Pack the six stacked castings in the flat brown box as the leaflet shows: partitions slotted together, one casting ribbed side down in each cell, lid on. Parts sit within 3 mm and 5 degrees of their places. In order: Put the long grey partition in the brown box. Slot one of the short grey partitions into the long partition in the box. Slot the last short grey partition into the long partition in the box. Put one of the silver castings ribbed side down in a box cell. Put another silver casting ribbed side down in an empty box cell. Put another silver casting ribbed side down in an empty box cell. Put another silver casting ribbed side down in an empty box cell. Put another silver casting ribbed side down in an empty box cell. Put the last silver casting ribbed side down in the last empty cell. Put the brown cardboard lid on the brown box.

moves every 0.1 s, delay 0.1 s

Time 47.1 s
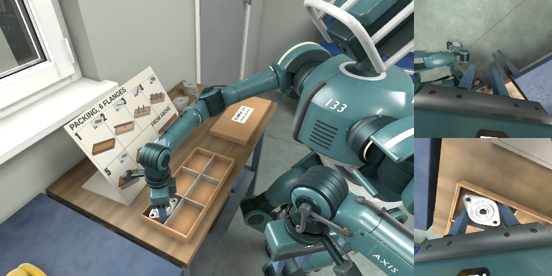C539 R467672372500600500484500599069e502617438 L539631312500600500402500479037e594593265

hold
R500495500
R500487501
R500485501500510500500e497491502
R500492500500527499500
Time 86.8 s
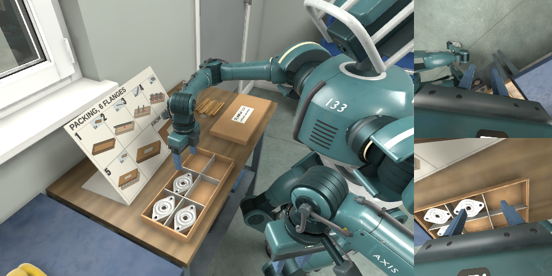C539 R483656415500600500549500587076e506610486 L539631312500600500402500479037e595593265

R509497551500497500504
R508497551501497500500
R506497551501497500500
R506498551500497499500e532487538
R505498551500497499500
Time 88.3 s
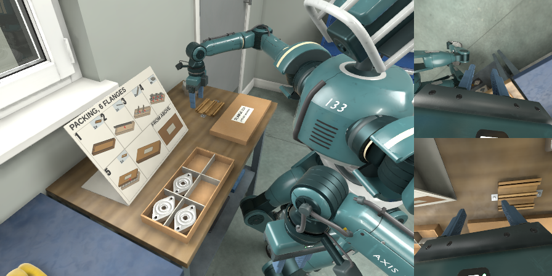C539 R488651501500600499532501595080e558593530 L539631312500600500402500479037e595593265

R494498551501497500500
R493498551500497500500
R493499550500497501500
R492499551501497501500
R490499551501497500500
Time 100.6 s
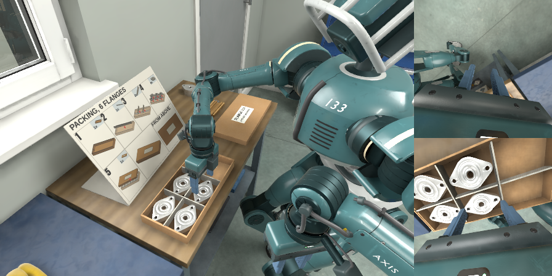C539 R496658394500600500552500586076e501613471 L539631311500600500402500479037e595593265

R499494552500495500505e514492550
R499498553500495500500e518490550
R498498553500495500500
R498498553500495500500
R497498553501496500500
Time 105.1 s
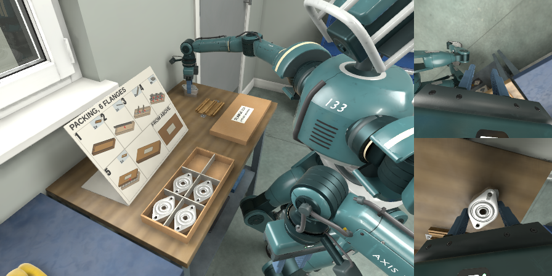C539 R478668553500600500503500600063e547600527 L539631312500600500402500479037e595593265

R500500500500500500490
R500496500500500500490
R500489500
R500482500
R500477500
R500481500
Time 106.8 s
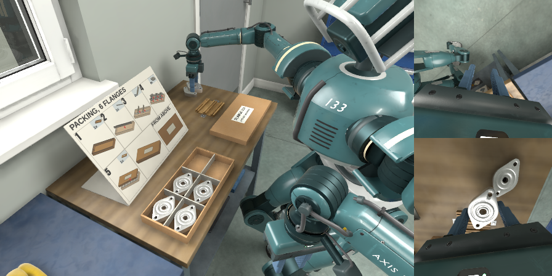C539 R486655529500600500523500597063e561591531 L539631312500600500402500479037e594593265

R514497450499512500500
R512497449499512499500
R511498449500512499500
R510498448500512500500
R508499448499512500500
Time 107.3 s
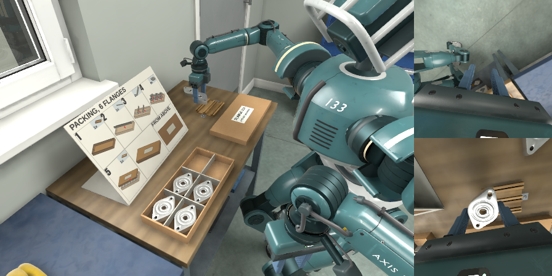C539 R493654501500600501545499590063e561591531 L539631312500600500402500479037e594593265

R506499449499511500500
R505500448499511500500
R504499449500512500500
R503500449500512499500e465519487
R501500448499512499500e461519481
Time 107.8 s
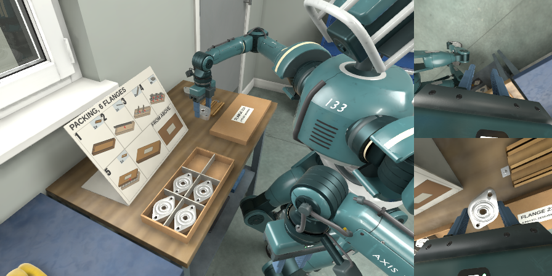C539 R495654473500600500563500577063e545600526 L539631312500600500402500479037e594593265

R500500448499512500500e460518477
R499501449500512500500e459518472
R498502448500512500500
R496502449499512500500
R495502450499512500500
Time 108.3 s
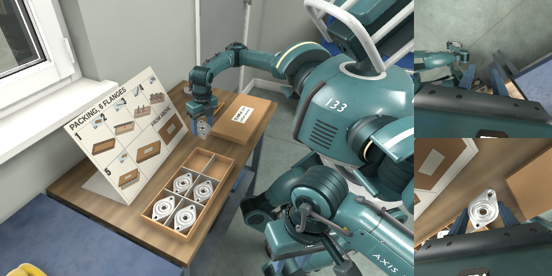C539 R495655443500600500579500561063e523610510 L539631312500600500402500479037e595593265

R494502451500511500500
R493504453500511500500
R495512469500507500500
R499519486499503500500
R500514496
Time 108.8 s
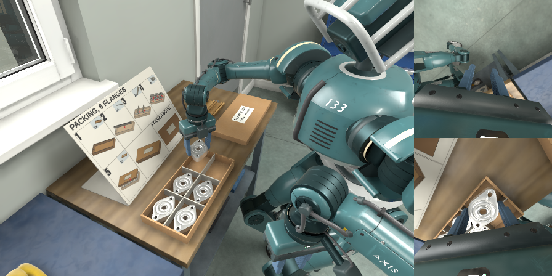C539 R491659421501600500589499546063e511617493 L539631311500600500402500479037e595593265

hold
hold
hold
hold
R500507501
R500514502
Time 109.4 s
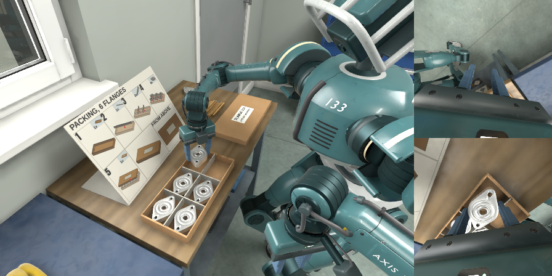C539 R491662421500600499589500546063e512618493 L539631312500600500402500479037e595593265

R500519501e503505502
R500519500e502504501
R500516500
R500511500
R500505500
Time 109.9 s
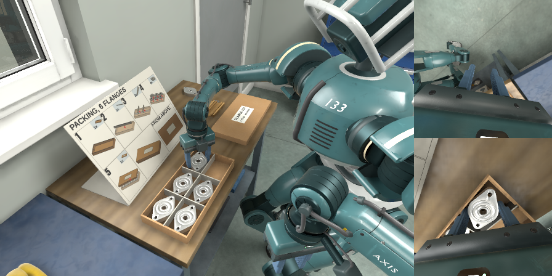C539 R491671421500600499589500546063e513621494 L539631312500600500402500479037e595593265

hold
hold
R500503500500500500514
R500503500500500500504
hold
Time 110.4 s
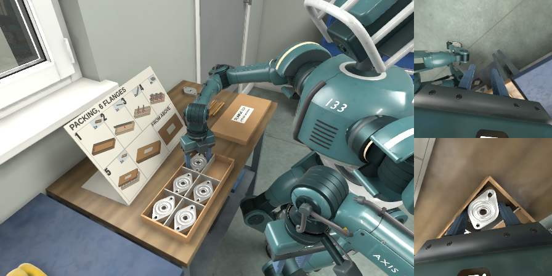C539 R491672421500600500589500546067e513621493 L539631312500600500402500479037e595593265

hold
R500496500
R500491500
R500489500
R500489500
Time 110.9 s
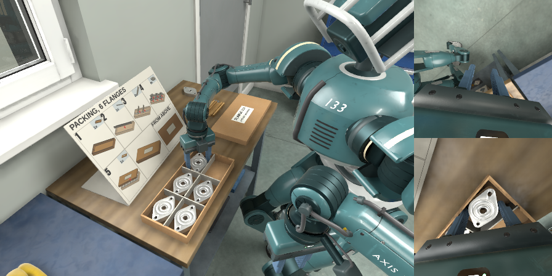C539 R491669421500600500589500546067e513620494 L539631312500600500402500479037e594593265

R500492500500490500500
R500496500500472500500
R500500500500460500509
R500500500500457500500
R500500500500456500500e498492501
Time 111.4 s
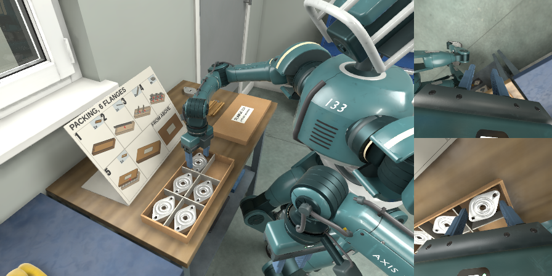C539 R491667421500600500546500589076e512618494 L539631312500600500402500479037e594593265

R500500500500456500500
R500501500500466501500
R500503500500484500500
R500504500
R500505500
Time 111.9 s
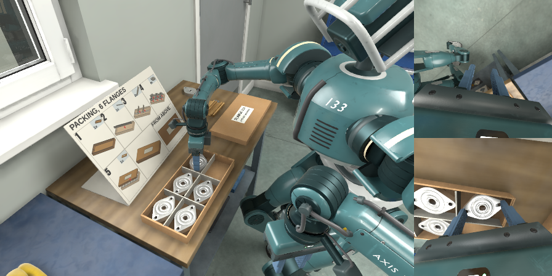C539 R491668421501600500508500600076e512617494 L539631312500600500402500479037e595593265

R500504500500504500500
R500504500500510500500
R501503500499516500500
R502503500499521499500
R502503499499522499500
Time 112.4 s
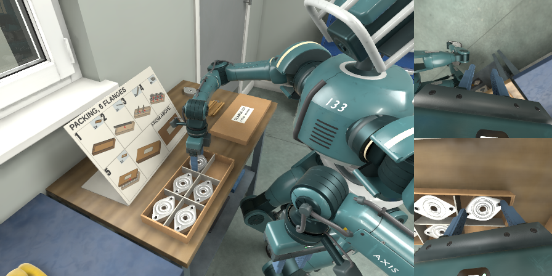C539 R491668421500600501529499596076e512617493 L539631312500600500402500479037e595593265

R501503499499519500500
R501503500499514500500
hold
hold
hold
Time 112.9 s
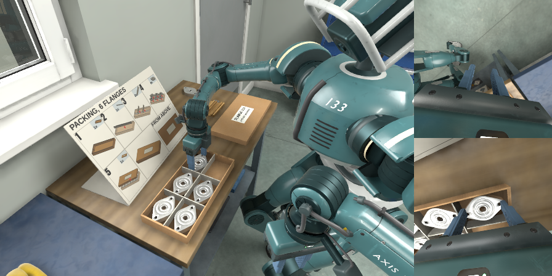C539 R491668421500600500547500588076e512618493 L539631312500600500402500479037e595593265

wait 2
R501503500499504499500
R501503500500507499500
R501503500500507500500
R501503500499506500500
R501503500499504500500
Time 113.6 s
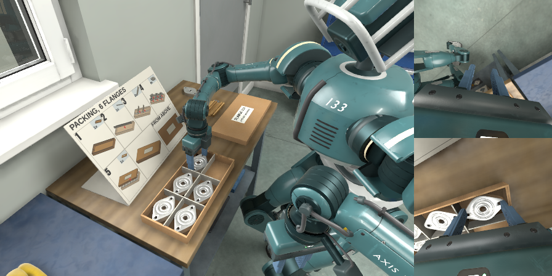C539 R491668421500600500555500584076e512619493 L539631312500600500402500479037e595593265

hold
hold
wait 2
R501503500499503499500
R501503500499505499500
R501503500499505500500
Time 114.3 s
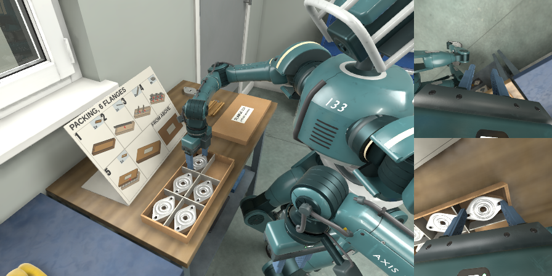C539 R491668421500600500558500581076e512619493 L539631312500600500402500479037e595593265

R501503499499505500500
hold
hold
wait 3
R501487500e498492502
R501473503e497485504
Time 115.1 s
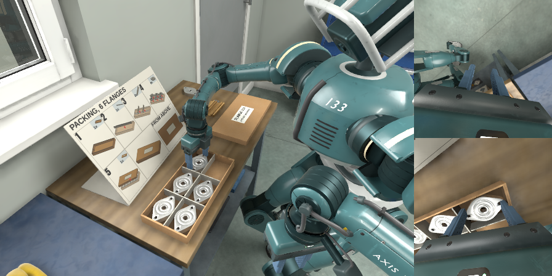C539 R491668421501600500561499579076e512618493 L539631312500600500402500479037e595593265

R501470520500499500500
R501477538500497500504
R500486548499497500500
R500493553500497500500
R500497554501496500500
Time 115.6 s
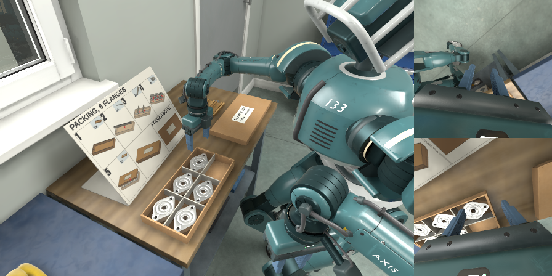C539 R492656439500600499558500581080e523609510 L539631312500600500402500479037e595593265

R499498554500496500500
R498498554500496500500
R497498555501496500500
R496499555501496500500
R495500554500496500500
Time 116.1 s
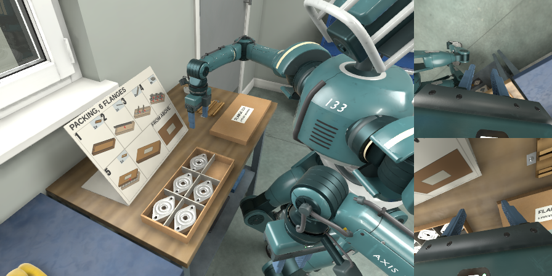C539 R491654469500600500552500586080e544600525 L539631312500600500402500479037e595593265

R495500554500496500500
R494500554500496500500
R493501553500495500500
R492501554501496501500
R492502554501496500500
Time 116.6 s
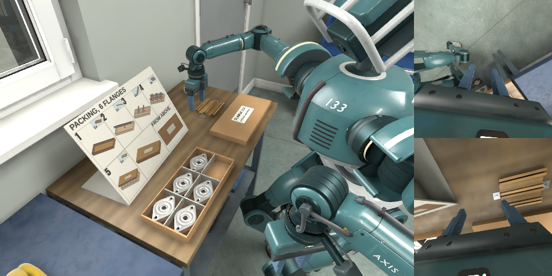C539 R488655499500600499544501590080e557593530 L539631312500600500402500479037e595593265

R491502554501496500500
R490502553501496500500
R490503553500496500500
R489504554500496501500
R488504553501495501500
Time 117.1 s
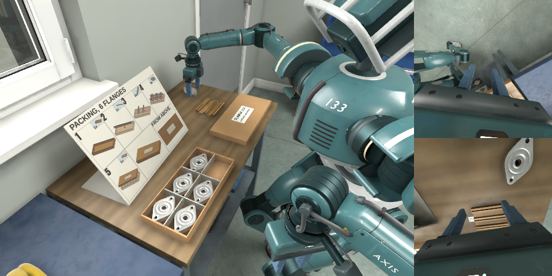C539 R483656533500600499537501593080e557593530 L539631312500600500402500479037e595593265

R487505552501495500500
R487508548501496500500
R491516532
R496521513
R498515503
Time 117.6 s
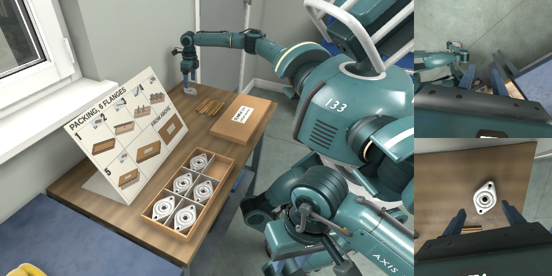C539 R478662553501600499532501595080e548600527 L539631312500600500402500479037e595593265

hold
hold
hold
hold
R500510500500499500496
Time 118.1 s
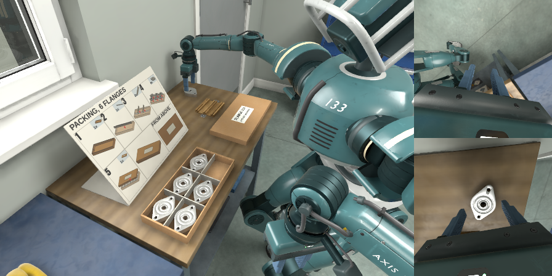C539 R478664553500600500532500595080e548600527 L539631312500600500402500479037e595593265

R500519500
R500521500
R500517500
R500509499e497499500
hold
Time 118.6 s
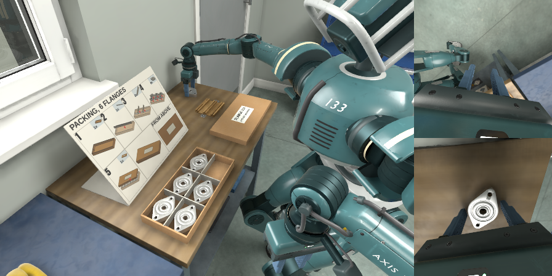C539 R478673553501600500531500595076e546602526 L539631312500600500402500479037e595593265

hold
R500501500500500500460
R500501500500500500460
R500500500500500500460
R500500500500500500460
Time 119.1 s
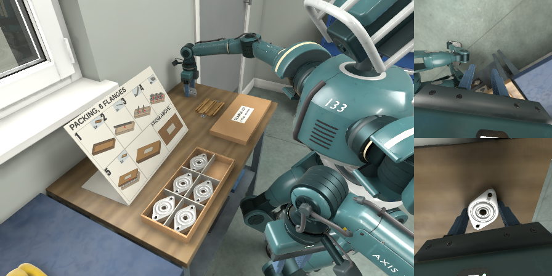C539 R478673553500600500531500595063e546601526 L539631312500600500402500479037e595593265

R500498500500500500490
R500492500500500500490
R500485500500500500490
R500480500
R500478500
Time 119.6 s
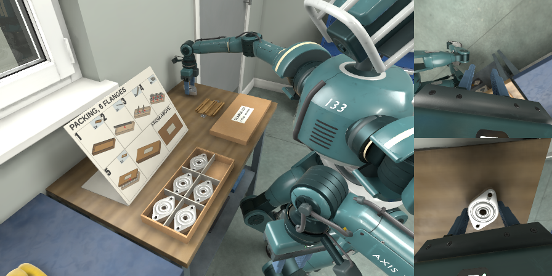C539 R478668553500600500531500595063e547600527 L539631312500600500402500479037e594593265

R500485500
hold
R500500500
hold
R500497499
R501486496
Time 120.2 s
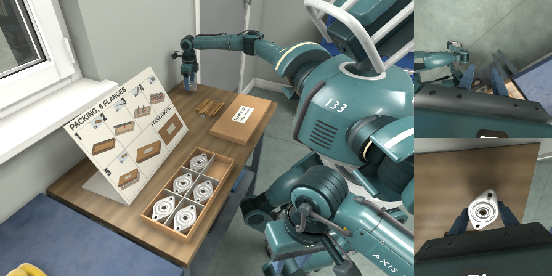C539 R478664553500600500531500595063e548599527 L539631312500600500402500479037e594593265

R503476491500501500500
R509480475500504500500
R515490458500507500500
R518496450499508500500
R518497449499508500500
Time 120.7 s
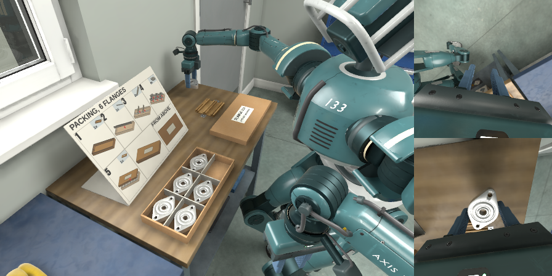C539 R483656536500600500539500592063e558593530 L539631312500600500402500479037e594593265

R517497450499508499500
R516498449499509499500
R516498448499509499500
R515498448499508499500
R514499448499508500500
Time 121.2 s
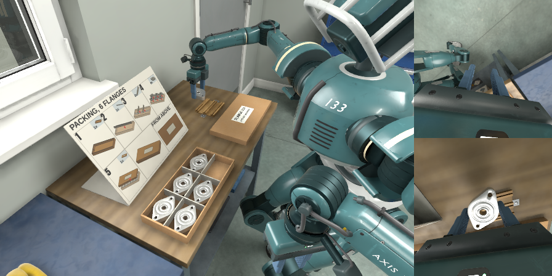C539 R491654511500600500552500585063e563590531 L539631312500600500402500479037e594593265

R514499449500509500500
R513499448500509499500
R512500448499508499500
R512501449499508500500
R512500448499508500500
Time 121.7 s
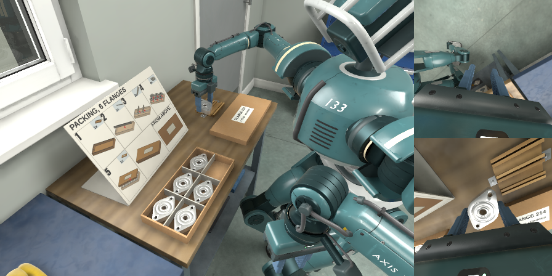C539 R498654483500600500565500576063e555594530 L539631312500600500402500479037e594593265

R511500448499508499500
R509500448500509499500e462518485
R509501448500509500500
R509501448500508500500
R509502448500508500500
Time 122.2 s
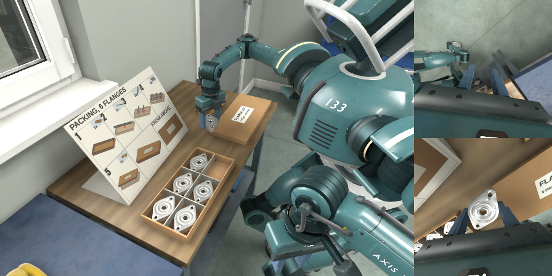C539 R503655454500600500577500564063e534605519 L539631312500600500402500479037e594593265

R507502448499508500500
R507502448499509500500
R507503449500509500500
R506503448500508500500e467513452
R505505451499508500500e473508452
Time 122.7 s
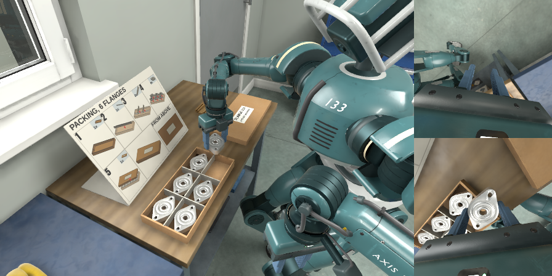C539 R507656421500600500587500550063e512616495 L539631312500600500402500479037e594593265

R503512468499505500500e487510470
R501518486499502500500
R501513496
R500504499
hold
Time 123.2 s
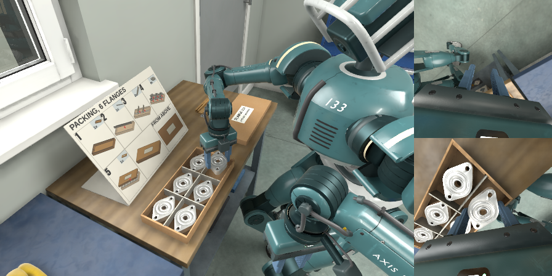C539 R508662412500600499589500546063e509620487 L539631312500600500402500479037e595593265

hold
hold
R500506500
R500514500
R500517500
R500517500
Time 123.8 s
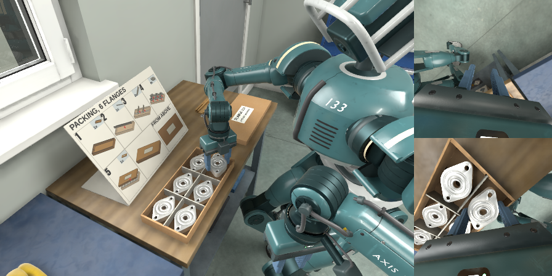C539 R508667412500600500589500546063e510622487 L539631312500600500402500479037e595593265

R500514500
R500509500
R500504500
R500501500
hold
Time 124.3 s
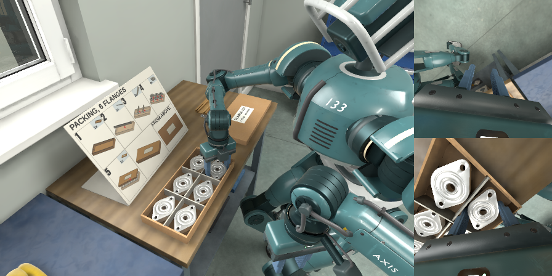C539 R508672412500600500589500546063e511624488 L539631312500600500402500479037e595593265

hold
R500501500500500500514
R500501500500500500504
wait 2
R500497500
R500492500
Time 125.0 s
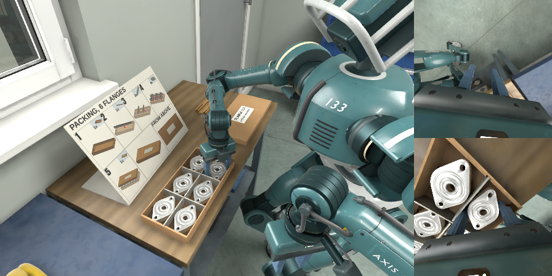C539 R508672412500600500589500546067e511624487 L539631312500600500402500479037e595593265

R500489500
R500489500
R500492499500490500500
R500496499500472500500
R500500500500460500509e497491501
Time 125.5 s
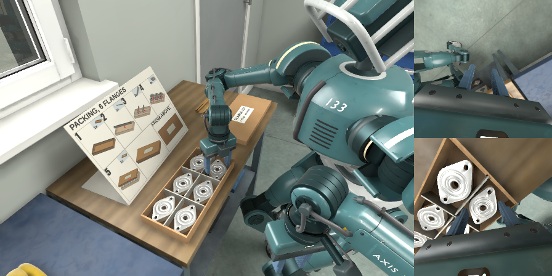C539 R508667412500600500582500557067e510621487 L539631312500600500402500479037e595593265

R500501501500457500500
R500500500500456500500
R500500500500456500500
R500500500499466500500
R500503500500484500500
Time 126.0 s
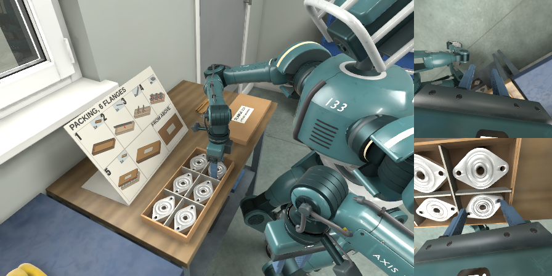C539 R508667412500600500516500599076e509618488 L539631312500600500402500479037e595593265

R500504500
R500504500
R500503500500504500500
R500503500500510500500
R501503500499516500500
